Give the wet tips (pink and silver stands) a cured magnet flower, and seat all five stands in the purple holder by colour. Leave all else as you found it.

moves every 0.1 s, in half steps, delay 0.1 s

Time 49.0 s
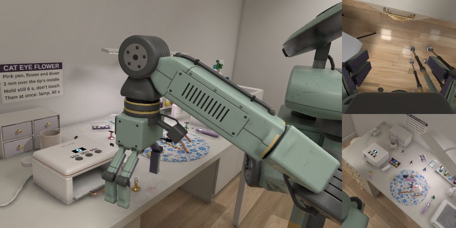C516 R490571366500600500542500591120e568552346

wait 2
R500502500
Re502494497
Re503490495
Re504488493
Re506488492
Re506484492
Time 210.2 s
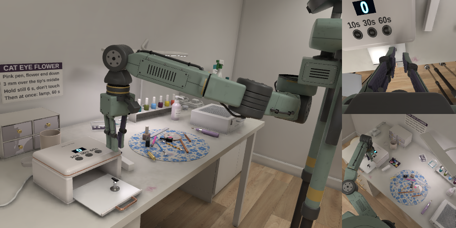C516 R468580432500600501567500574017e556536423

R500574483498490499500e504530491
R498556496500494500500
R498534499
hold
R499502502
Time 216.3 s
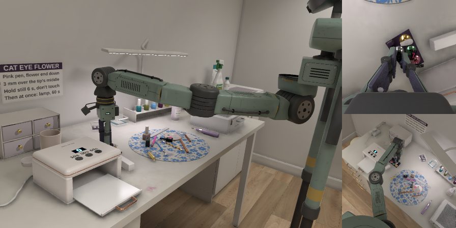C516 R447602492502600501542500409012e529548461

R502500501
R500500500500500500500
hold
R500500500500500500505
hold
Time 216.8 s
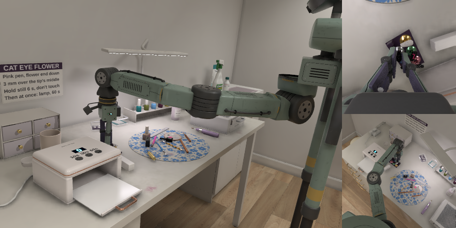C516 R447603492500600500542500409012e531548458

hold
hold
R500498500
R500484500
R501470498
R513464487500498500500
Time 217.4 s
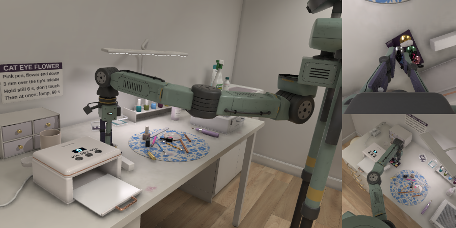C516 R447602492500600500542500409017e531548458

R526468472500496500500
R547476445500492500500e537484424
R564486427500488500500e551490404
R576494414501486498500e564496396
R577496415501484498500
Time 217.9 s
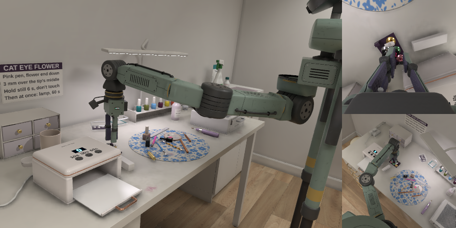C516 R456594482499600499547500412017e538544444

R578496413501482498500
R577494415501480498500e574502420
R573496414499480497500e573496431
R566498410499480497500e572496440
R553502398501478498500
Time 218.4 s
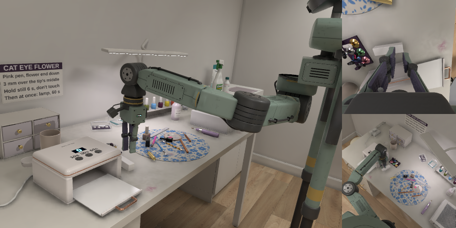C516 R476593460499600500560500420017e557544421

R533504394501480498500
R518506389501480498500
R509508387499480497500e535502480
R507512386498482499500e527498485
R508516389498486499500e528500487
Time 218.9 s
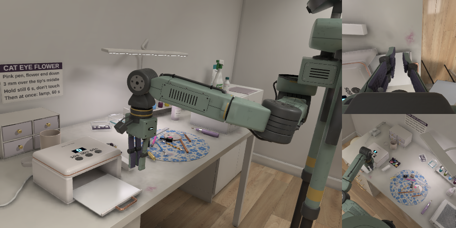C516 R484594432500600501574500433017e571546411

R515522389500486500500
R520528400499488502500
R520538421499492502500
R514548451
R506546480
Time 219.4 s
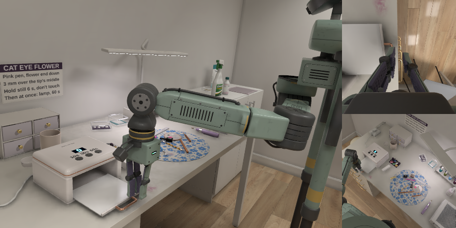C516 R488601406500600501581500442017e578549407

R502538494
R500520500498498499500e499502497
R499508502
R499500502
hold
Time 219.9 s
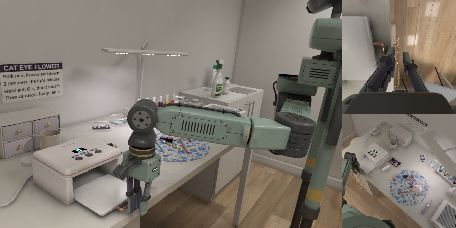C516 R489608403500600500582500442017e579552407

hold
R495500504
R487500508
R483500510
R481500514
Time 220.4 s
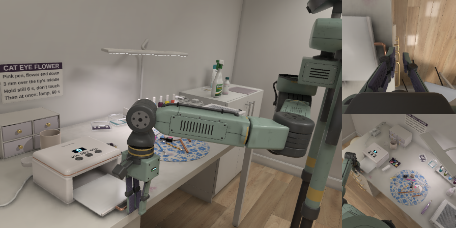C516 R488608404500600500582500442017e577552408

R469500525
R452500535
R442500543
R440500542
R449500536
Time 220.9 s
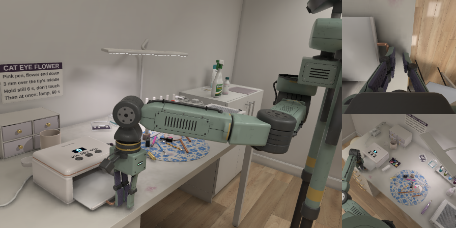C516 R478608411501600500582500442017e568553413

R458500530
R471500521
R479500517
R487500508
R492500504
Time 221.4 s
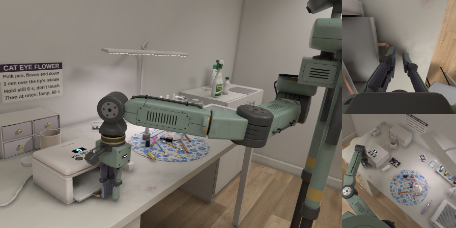C516 R468608418501600500582499442017e558553420

R496500502
R496500502
R495500504
R495500504e498490499
hold
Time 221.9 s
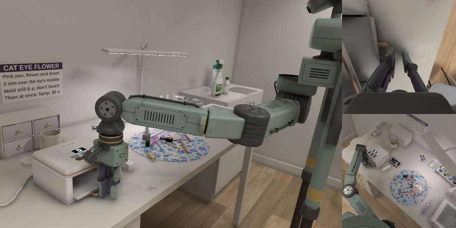C516 R466608419500600500582500442017e556553421

R497498501
hold
R499500502
hold
hold
